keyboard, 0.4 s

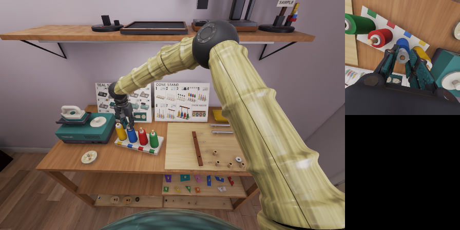R -263 567 560, 1 100 -1, -100 1 7, 27. Base. Camera 742, 0 66 75, 100 0 0

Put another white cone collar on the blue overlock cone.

> d1 f14 s1 z19
